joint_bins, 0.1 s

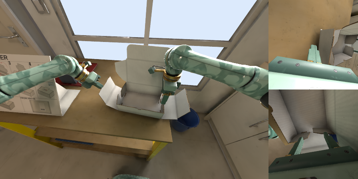R joints 98 29 -82 100 126 -117 25, 514 -107 887, -1 1 -100, 99 -10 -1, 70. L joints 83 61 -73 102 119 -74 45, 550 233 864, 19 -52 -83, -23 -85 48, 0. Torso joints 216. Base. Camera 198 10 1250, 69 8 -72, 11 -99 0

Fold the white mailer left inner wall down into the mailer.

128 128 128 128 128 128 128 167 131 125 127 133 121 128 138 0 128 128 128 128
